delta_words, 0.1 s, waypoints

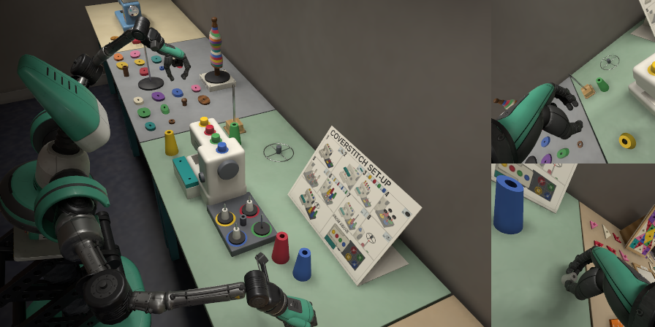R 125 970 527, 0 100 0, 100 0 4, 12, tips 15 33 124, 24 58 126, 6 61 125, -10 41 61, -21 40 55. L -261 694 1374, -1 100 0, -91 -1 -41, 29, tips 15 -25 124, 23 -68 125, 7 -68 125, -10 -40 66, -21 -39 60. Base. Camera 1008, 0 63 77, 100 0 0

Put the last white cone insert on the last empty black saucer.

R up 33 away 9 tipaway 0 close 12t502515495i498492497m500493497r500500498l500500498 L right 0 tipaway 0 open 1t500500500i500501500m500501500r500501500l500500500 B500500500
